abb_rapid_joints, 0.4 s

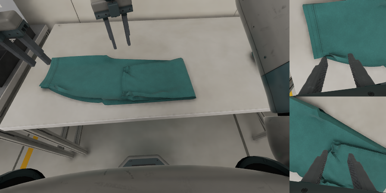R joints 112 0 -108 73 -62 86 52, 615 73 150, -5 -8 -100, 27 -96 6, 50. L joints 121 68 -110 116 105 -85 47, 517 377 152, 8 -10 -99, 1 -99 11, 51. Torso joints 581. Base. Head -3 57. Camera 125 -1 493, 54 -3 -84, -5 -100 0
T_ROB_R: MoveAbsJ [112.2,0.0,-107.5,73.4,-62.4,85.9,52.4], vmax, fine, tool0;
T_ROB_R: g_MoveTo 49.6;
T_ROB_L: MoveAbsJ [121.2,67.8,-110.2,116.2,104.7,-85.5,47.5], vmax, fine, tool0;
T_ROB_L: g_MoveTo 50.8;
Set_torso [581.4];
Set_base [0.0,0.0,0.0];
Set_head [-2.8,57.3];

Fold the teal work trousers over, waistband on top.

T_ROB_R: MoveAbsJ [110.2,-6.1,-109.6,57.4,-60.8,90.3,56.0], vmax, fine, tool0;
Set_base [-0.1,-0.1,0.0];
Set_head [-3.0,57.2];
